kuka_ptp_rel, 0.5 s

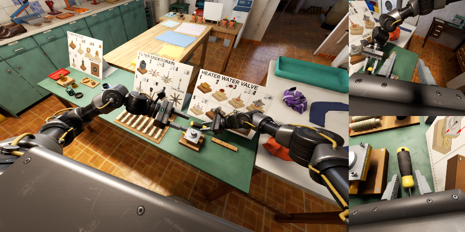R joints 66 12 -105 52 -25 28 -130, 607 -3 20, 2 74 -67, 100 -3 0, 39. L joints 34 44 -37 123 -52 6 -121, 430 81 264, 8 -94 -32, -100 -9 0, 50. Torso joints 817. Base. Camera 121 24 706, 58 20 -79, 32 -95 0

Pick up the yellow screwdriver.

R: PTP_REL {A1 -0.07, A2 -0.08, A3 -0.08, A4 -0.25, A5 0.06, A6 0.24, A7 -0.09}
R: GRIP(2.8)
